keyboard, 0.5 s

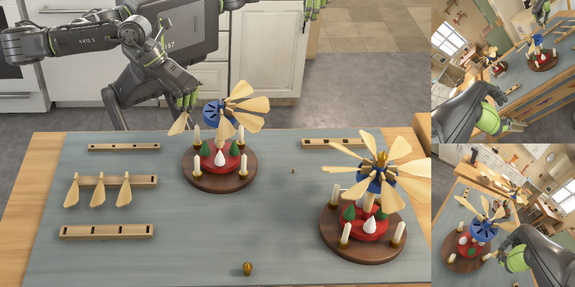R -71 773 1007, 5 100 1, 89 -4 -46, 0, tips 15 38 124, 18 54 125, 6 44 64, -10 41 57, -21 41 52. L 267 698 1360, 0 100 0, -7 0 100, 32, tips 15 -23 124, 24 -71 125, 6 -70 126, -10 -40 66, -21 -39 60. Base. Camera 1008, 0 66 75, 100 0 0

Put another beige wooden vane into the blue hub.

R> d61 r16 w7 k2 e13 little 0 1 -1 L> d1 w1
